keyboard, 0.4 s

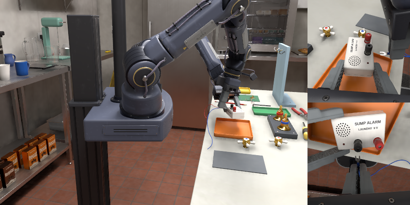R 278 336 1076, -25 97 -2, 9 0 -100, 4. L 334 363 1108, 8 51 -86, -100 0 -10, 49. Base. Camera 453, 0 29 96, 100 0 0

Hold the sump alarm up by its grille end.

R> d1 x4 L> s1 x10
